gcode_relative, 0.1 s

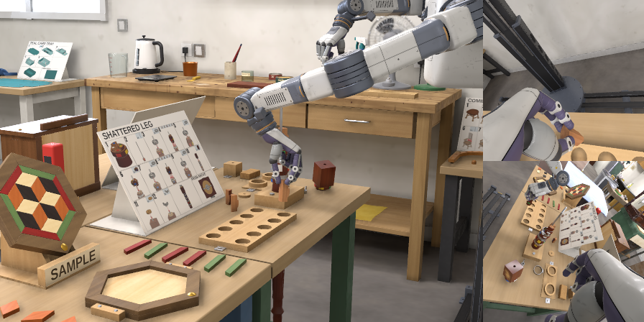R 400 -331 370, 0 0 -100, 62 78 0, 43, tips 15 7 124, 15 87 126, 6 44 74, -10 40 66, -22 39 59. L 511 229 123, 5 18 -98, 98 18 8, 9, tips 14 -33 124, 24 -54 125, 5 -59 125, -10 -43 57, -22 -41 52. Base. Camera 378 1967 587, 14 -96 -23, -99 -14 0

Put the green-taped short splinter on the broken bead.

T2 G91 G1 X1.6 Y-7.6 Z4.1 A0.0 B-0.2 C-5.3 S0.0
